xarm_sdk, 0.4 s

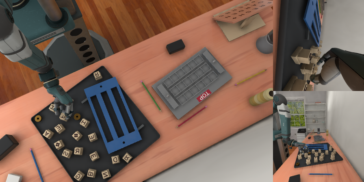R 110 484 805, 54 57 -62, -63 76 16, 24, tips 15 20 124, 15 74 125, 6 44 74. Base. Camera -122 768 1849, -10 -22 -97, -90 44 0
arm.set_servo_cartesian([109.5, 483.5, 804.9, 165.6, 50.4, -151.9])
arm.set_gripper_position(211)
arm.move_thumb(15.2, 19.9, 124.3)
arm.move_index(15.5, 73.6, 125.3)
arm.move_middle(6.3, 43.8, 74.1)
base.move(0.0, 0.0, 0.0)

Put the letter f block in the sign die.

arm.set_servo_cartesian([107.5, 482.5, 789.0, 175.1, 52.8, -141.2])
arm.set_gripper_position(132)
arm.move_thumb(15.3, 25.9, 124.3)
arm.move_index(15.5, 66.1, 125.4)
arm.move_middle(6.3, 43.9, 73.6)
base.move(-0.1, 0.0, 0.0)
